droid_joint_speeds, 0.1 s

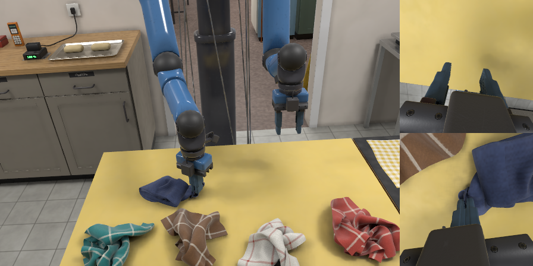R joints -15 26 63 0 -89 46, 574 -86 830, 0 0 -100, -52 -85 0, 3. L joints -2 6 114 0 -115 2, 468 200 951, 8 0 -100, -1 -100 0, 50. Torso joints 741. Base. Camera 1391 -22 1547, -84 -4 -54, 0 100 -7

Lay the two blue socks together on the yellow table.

[0.04, -0.01, 0.16, 0.01, -0.14, -0.33, 1.00, 0.00, 0.00, 0.00, 0.00, 0.00, 0.00, 0.47, 0.000, 0.000, 0.000, 0.00]
